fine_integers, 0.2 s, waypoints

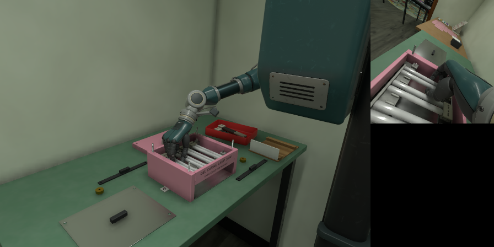R 407 3 877, -15 13 -98, 6 99 12, 13, tips 15 26 124, 15 65 125, 7 44 66, -10 40 59, -20 38 54. Camera -114 592 1322, 60 -71 -36, -76 -65 3
40744,277,87740,-762,-29847,-1904,1314,1533,2640,12429,1520,6543,12533,679,4367,6554,-967,4005,5874,-2050,3837,5401

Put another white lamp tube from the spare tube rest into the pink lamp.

40746,168,87803,-771,-29849,-1892,1577,1526,2511,12420,1535,6705,12525,667,4365,6630,-985,4023,5836,-1987,3830,5435
